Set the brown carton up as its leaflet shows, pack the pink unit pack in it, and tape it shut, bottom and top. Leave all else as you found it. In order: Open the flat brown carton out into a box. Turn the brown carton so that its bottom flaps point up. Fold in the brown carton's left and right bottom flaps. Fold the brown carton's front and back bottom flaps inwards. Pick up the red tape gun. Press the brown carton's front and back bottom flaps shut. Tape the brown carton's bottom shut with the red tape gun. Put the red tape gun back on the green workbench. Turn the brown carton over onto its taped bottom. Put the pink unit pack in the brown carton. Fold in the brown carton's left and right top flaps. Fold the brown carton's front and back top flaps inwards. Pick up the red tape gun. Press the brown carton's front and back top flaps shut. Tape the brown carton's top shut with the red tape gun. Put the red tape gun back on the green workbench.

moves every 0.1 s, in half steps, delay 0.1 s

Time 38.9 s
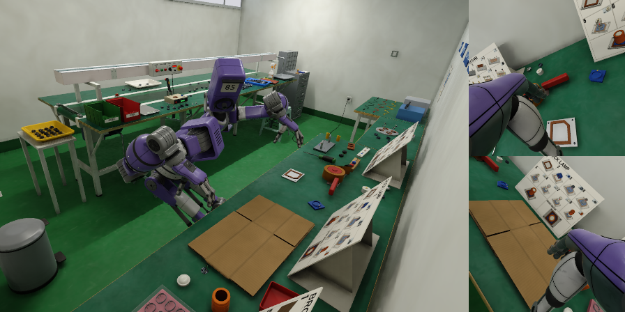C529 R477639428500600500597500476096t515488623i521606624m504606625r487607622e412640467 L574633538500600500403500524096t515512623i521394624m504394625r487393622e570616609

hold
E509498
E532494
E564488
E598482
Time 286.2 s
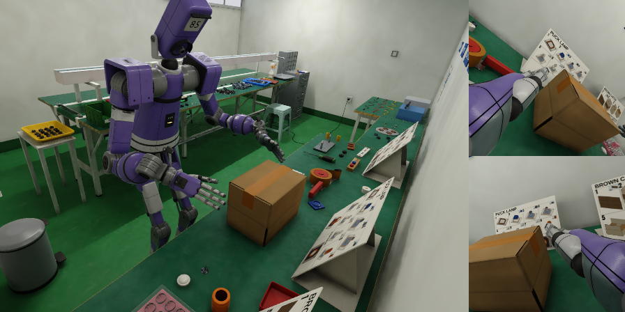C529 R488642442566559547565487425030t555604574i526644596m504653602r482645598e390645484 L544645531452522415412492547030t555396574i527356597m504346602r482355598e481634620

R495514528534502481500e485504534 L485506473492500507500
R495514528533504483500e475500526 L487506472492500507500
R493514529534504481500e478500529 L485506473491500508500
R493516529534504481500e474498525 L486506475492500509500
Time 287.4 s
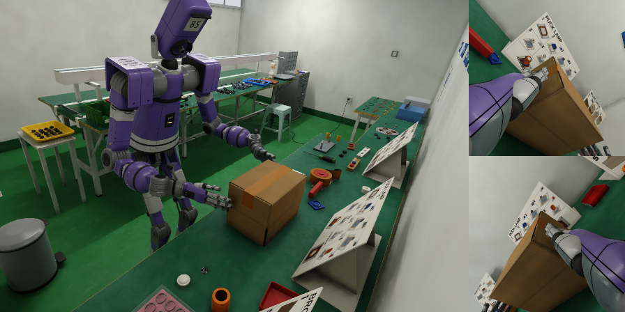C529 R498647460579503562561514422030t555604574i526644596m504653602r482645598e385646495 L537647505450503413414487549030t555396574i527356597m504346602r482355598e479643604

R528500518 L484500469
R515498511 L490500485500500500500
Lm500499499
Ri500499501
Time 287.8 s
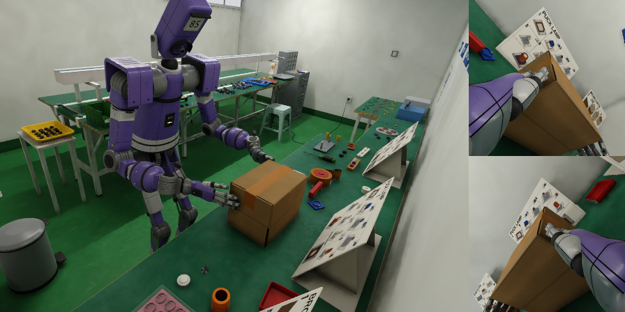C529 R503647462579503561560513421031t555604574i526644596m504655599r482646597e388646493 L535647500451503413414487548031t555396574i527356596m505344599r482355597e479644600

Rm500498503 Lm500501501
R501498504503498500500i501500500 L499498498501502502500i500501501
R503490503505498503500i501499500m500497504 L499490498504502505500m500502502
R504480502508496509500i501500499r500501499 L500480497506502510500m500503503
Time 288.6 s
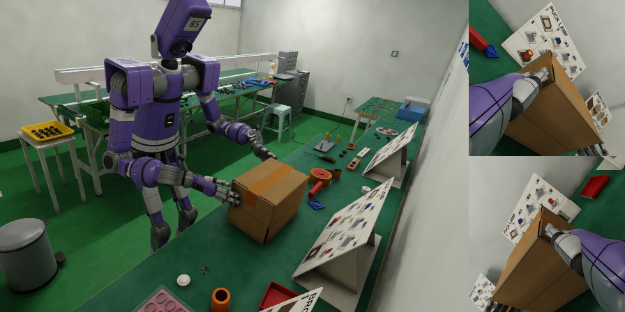C529 R504641461579506562558528423030t555604574i526643598m504655600r482645597e389646490 L536640498451506413416472546031t555396574i526356596m504345599r482354596e485641604

R518446487525498529500i501501496r500500501 L511446482525502529500i501502502m500503504r501502501
R520446486526496530500i501502495m500495505 L514448483525502529500
R521448485528496529500i501502494m499494506 L517450480526502530500i501501500m500504505
R523454483528498529500i501500500 L520454480526502530500m500505506r500502502
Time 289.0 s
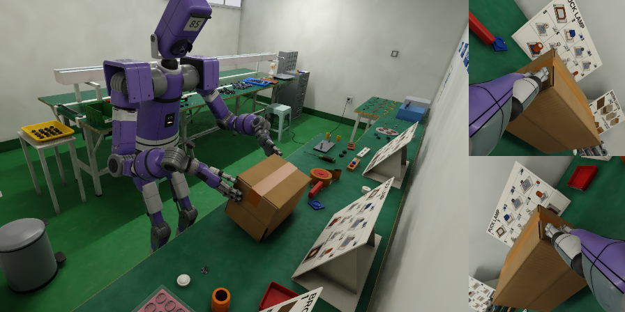C529 R508630458577511563549553431031t555604574i527644594m505655600r482646597e398645481 L539630495449511414424447538030t555396574i527356597m505345599r483356597e499635604

R524460482528498529500i499499503 L520458480525502532500i501501501r500501502
R527460482526496528500i499497505r501499501 L521460479525502532500i501502502m499506507
R527462482528496529500i499498503m500495506r501500499 L522460476525502532500r500502502
R526464481528496529500i500500501r501500500 L522462476526502530500i500501501r500501501
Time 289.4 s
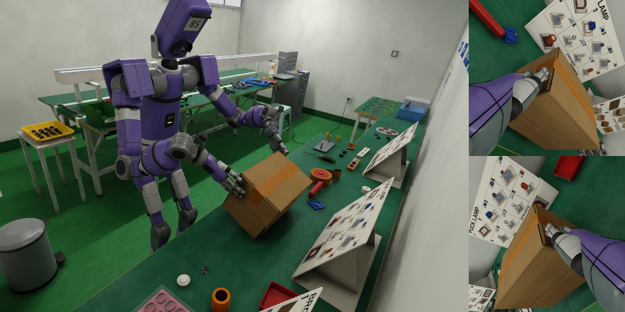C529 R513622454574515565535574443030t555604574i527643596m505655600r482646597e410639469 L544622491447515417438426526030t555396574i527357597m504346601r482356598e513628597

R528470481528496529500i500499501m499494507r500499501 L522470476523504530500i500501501m500506507
R528474481528498529500i500500501 L523474475523502530500r500501501
R530480480528498529500m499493507 L525480474525502532500r500499499
R531484478528498529500 L525484471525502532500i500501501m500506506
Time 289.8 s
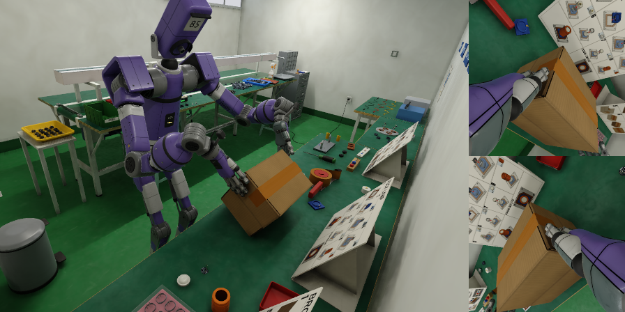C529 R518616449570519569517589458030t555604574i527644597m504654601r482645597e424629458 L550616487444519420456411510029t555396574i527358598m504346602r482357599e524619586

R531488478528498526500e547440462 L525488471523502533500
R530488480528498526500m499494507e541436462 L525488471523500530500
R528492481525498523500m499493508e535438467 L520490475521500527500i500500501
R524494485521498519500e529446475 L516494479514502522500
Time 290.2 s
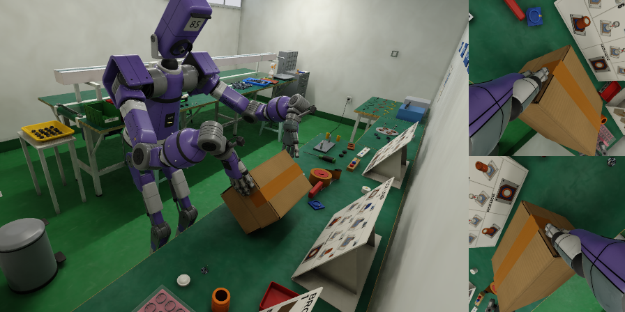C529 R524614444566520573498597475030t555604574i527644597m504654601r482645597e434617450 L556614482440521423475403493029t555396574i527358598m505346602r482355597e531609572

R516500491515500511500e520464486 L511498485509502516500i500499500
R510508497508500503500 L505506490505500509500i500499499m499506507
R507516502 L499516493
R505526503504500499500m500494506 L499526496i499503503m499507507
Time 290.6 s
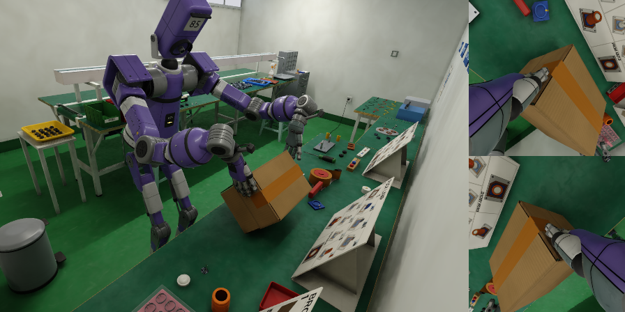C529 R527615442564521574490598482029t555604574i527644597m504653603r482645597e439608447 L558615480438521425484402486030t555396574i527357598m504346601r482355597e533603564

R505534503 L499534496i500499499
R505540503 L498540494i500498497m500506506
R508542503m501495505 L499540490
R513538500 L505536488i500499499
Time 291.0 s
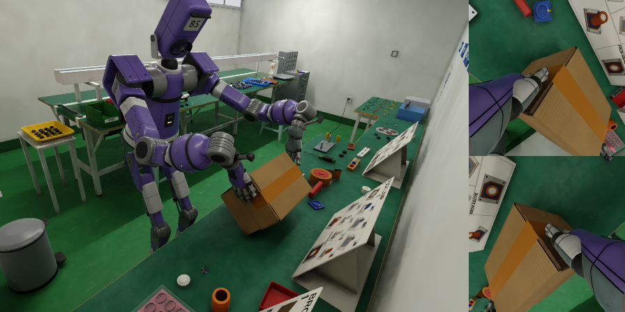C529 R527622441564521574489598482029t555604574i527644597m504652603r482645597e438610448 L559621480438522425483403485028t555396574i526358599m503348603r482355597e532604564

R516528494m501496504 L510528484m501505505
R519524492 L510524481i501498497
R515514495 L505516485i501497496m502504505
R508506501 Li501498497
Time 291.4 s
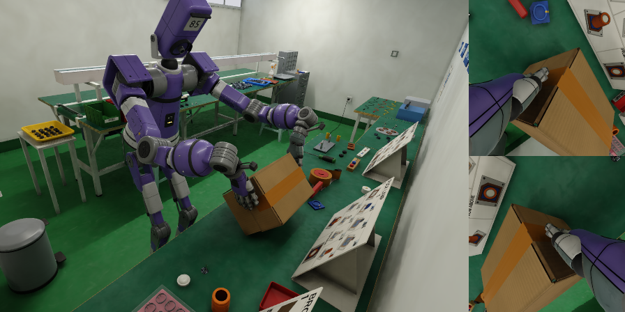C529 R530627439563521574489598482029t555604574i527644597m504652603r482645597e440610449 L561627477438522425484402485028t555396574i526357598m504348603r482355597e532604561

Rm500496505 Li500498498m501504504
L497500497495500504500i500498498m500504504
Rm500497504
L496500495i500499498
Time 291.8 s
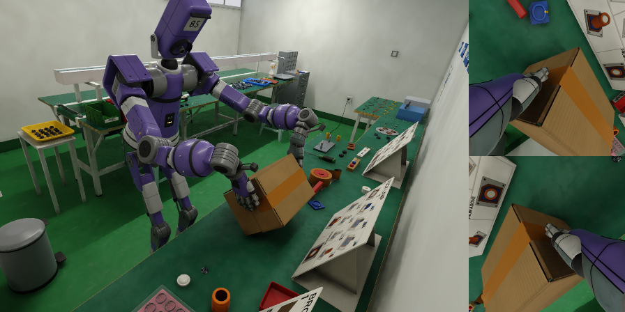C529 R530627439564521574489598482029t555604574i527644597m505653603r482645597e440609449 L562627477438522425484402486030t555396574i527356596m505347602r482355597e532604560

Rm499497504
R502500506m499497503 L495498497
R499490508 L493488501i500499498
R493478511 L490476503i500499499
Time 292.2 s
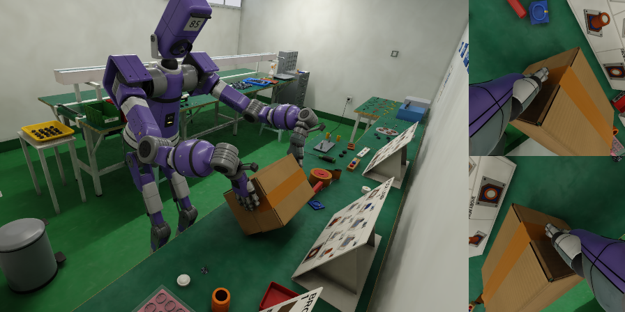C529 R530627439564521574489598482029t555604574i527644597m505653603r482645597e440609449 L561627477438522425484402486029t555396574i527357598m505347602r482355597e532604560

R487474516 L482472507
R483478520 L476478512i500499498
R480486525m500498502 L473486518i500499498
R477490528 L470490520m500505506
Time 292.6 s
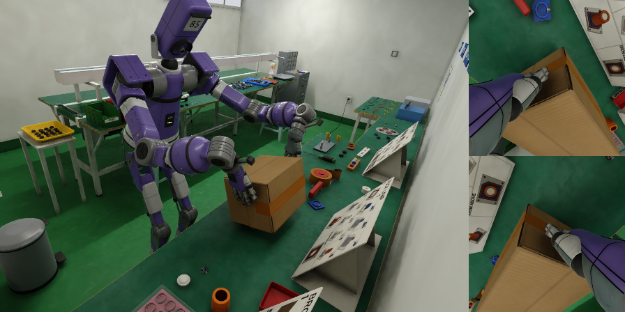C529 R527623442564521574489598482029t555604574i527644597m504653603r482645597e438611448 L558623480438521425484402486030t555396574i527357597m505346601r482355597e532605563

R472494532m500498501 L466494524i500499498
R472496529m500498501 L464496523m500506507
R481498521m500498500 L475498514m500506506r500500501
R493498511503498497500m500499499 Lr500500501
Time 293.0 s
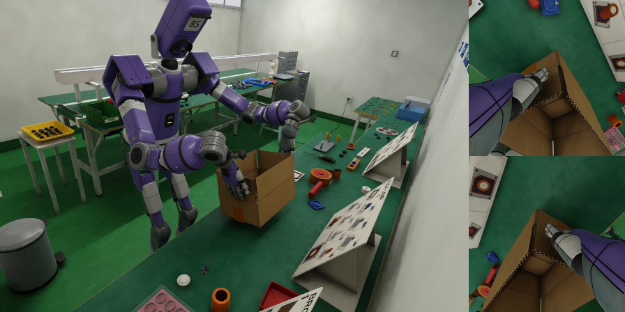C529 R521622447564521574489598482029t555604574i527644597m504653603r482645597e433616449 L552622485438522425484402486030t555396574i527357598m504346601r482355597e530610570

Rm500499499 Lm500505506r500500501
Ri500498502m500498500 Li501498496m500505506r500500499
Rm501501498 Li501498495r500499498
Ri500498501m501501498 Li501497494m500504504
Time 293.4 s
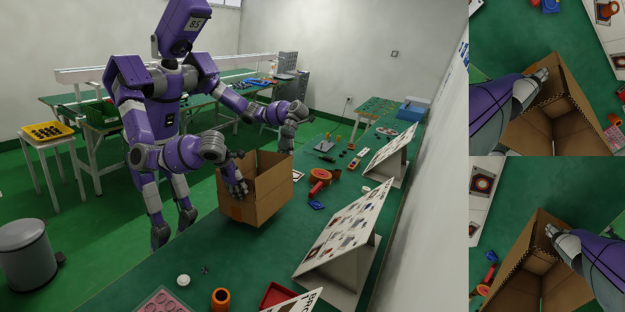C529 R521622447564521574489598482030t555604574i527644597m504654598r482645597e432617449 L552622485438521425484402486029t555396574i527357598m504347602r482356599e530611571

Ri500500499m501497504 Li500498497r500499498
Rm500499502r500499502 Li500500501r500497496
Ri500499501m500499503 L499498498m500505505r500498498
R504506502m500498503 L502506496r500498497
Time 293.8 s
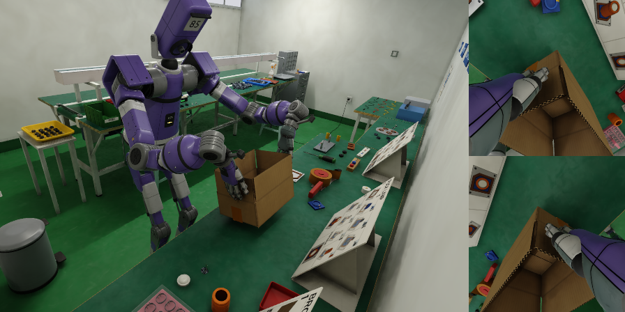C529 R520622447564521574489598482031t555604574i527644595m505656598r482647596e432617449 L552622485438521425484402486030t555396574i527355595m504347602r483356599e530611571

R510518499r500499502 L506518492r500500499
R515528495m499498504r500498503 L509526489m501504504r500500499
R518530493m499497504r500498502 L514528488
R521524490m499497505 L514524485
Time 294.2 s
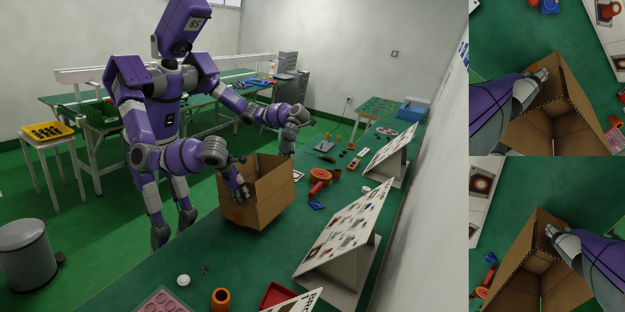C529 R522626446563521575489598482031t555604574i527644595m504656599r482646596e433617450 L554626484437521425484402486029t555396574i527356596m504347603r483357601e530611570

R521520490m500495506 L517520483r499497497
R521518487m500495506 L518518482r499497496
R521518487m500497504r500498501 L516518481r499497496
R521518490m500496504 L515516484m500504504r499498496
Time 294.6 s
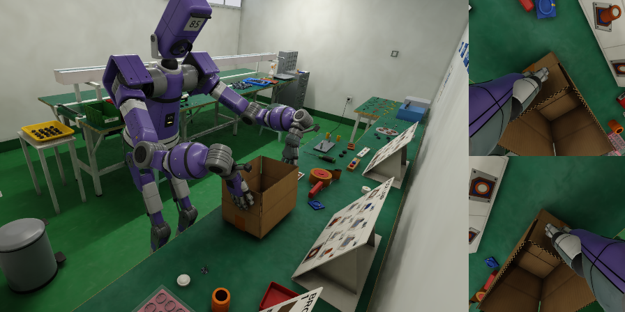C529 R526630443563521575489598482030t555604574i527643596m504655600r483645598e436615450 L558630481437521425484402486030t555396574i527356596m505347602r483356599e530609566

R519518492m500497504 L515516484r499497495
R515514493r499497503 L510514487m500504505r499497495
Rm501496505r499498502 L503506492m501505506r499497495
Rm501495506 Lm501505505r500497494
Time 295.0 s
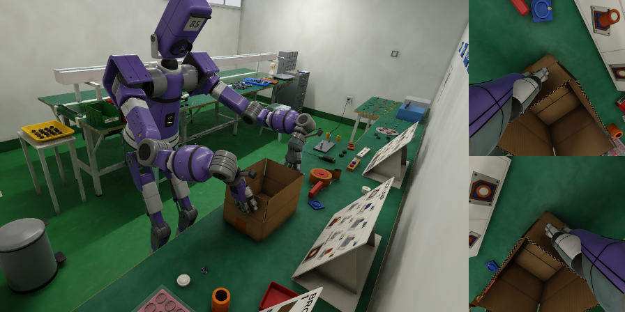C529 R529634441563521575489598482030t555604574i527643597m503654601r482643599e439612450 L561633478437521425484402486030t555396574i527356596m504346601r482356598e530607561

Rm502495505r500499502 Lm501505505r500496493
hold
R496494498502500496500m502496503r501499501 L502494506m500505506r500498497
R481484487499500496500m502496504r501501499 L513486521497500500500
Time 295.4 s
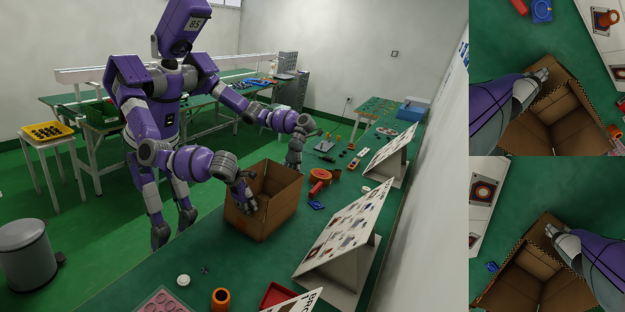C529 R529634440563521574489598482029t555604574i527643597m504653602r482642600e439612450 L561633478438521425484402486030t555396574i527356596m505346601r482354596e530607561

R469466482496500495500r500502498 L513466534496500495500r500499498
R463444487492500497500m500501499r500503498 L506444537497500490500m500499499r500499498
R463422497486500496500m499503497 L496422535498498486500m500496496
R463406506483502496500m499503497e468490475 L489406536498498483500m500496496r500499498
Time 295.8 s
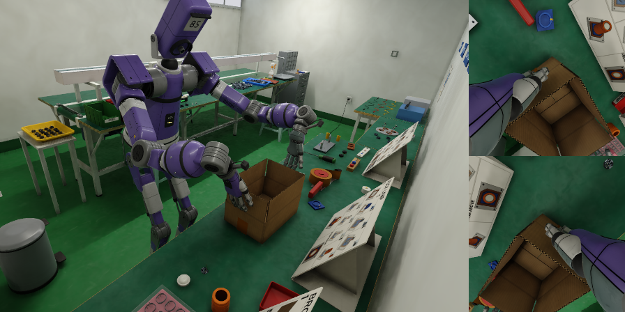C529 R523625438564523573491597477028t555604574i527643597m505651605r482645598e435613448 L563625485439523424479403488028t555396574i527356596m505350606r483356599e532607567

R463404506482500494500m499502498r500501498e463476463 L485404534497502481500r500497497e516480544
R462418501480496496500e458462457 L486414530497506479500
R460440490482490497500e457454456 L492434528497510479500
R458468478482484500500r500501498e457456463 L500458524499516477500
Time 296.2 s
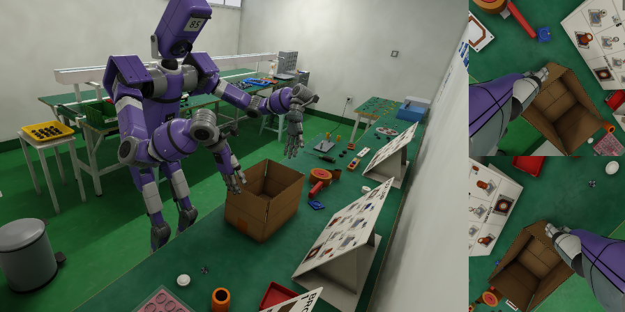C529 R515607438565531570495593463029t555604574i527643597m504653602r483644599e427608441 L560606492442531425464407489030t555396574i527356596m505347602r483355598e535603576

R457494468482480500500e464468473 L505484522499522477500r500498497e511474519
R457504463482476500500e469476482 L508492522500528476500e511470522
R456514458481476503500e474482485 L508500522502528475500
R456514458481476503500e469476482 L507502520501528473500r499498498
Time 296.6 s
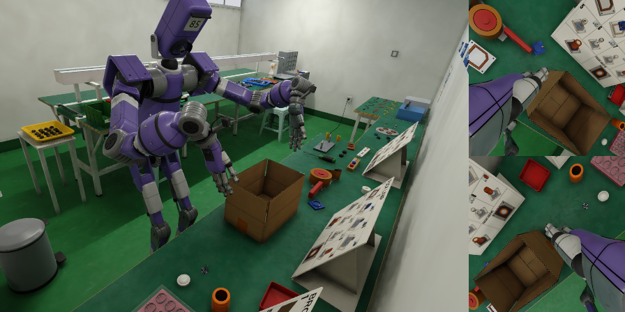C529 R506606431554541574501587451029t555604574i527643597m504653602r483642601e419601435 L561603497436542435448415497030t555396574i527356596m505347602r483356599e537598580

R458514460481476503500e466472482 L508502519500528476500
R456516458480476501500 L510500521500528476500
R456516458480476501500 L508502522501528473500r500499499
R455516460480476504500 L507504520501528473500
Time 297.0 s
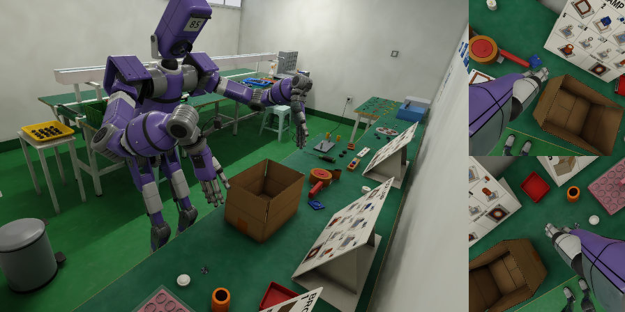C529 R496610422540552575510579440029t555604574i527643597m504653602r483642601e413596431 L562604502434554449433426508030t555396574i527356596m505347602r482354596e538595582

R456514461480476504500 L506502519500526476500
R456516458480476501500 L507500520500526476500
R456516458480476501500 L507502520502528475500
R455516460480476504500 L506502519501528473500
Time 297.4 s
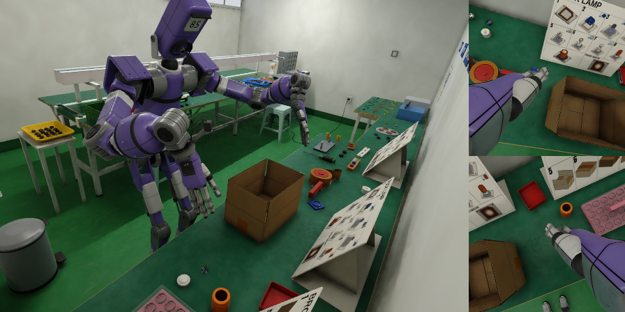C529 R487613414526563573520570432029t555604574i527643597m504653602r483642601e408594430 L564605507436567462424440522030t555396574i527356596m505347602r482353596e538594585

R456514461480478504500 L506502519501528473500
R456514461480476501500 L505502522502528475500
R456516461480476501500 L505502522500528476500
R456516461481476503500 L504502520500528476500
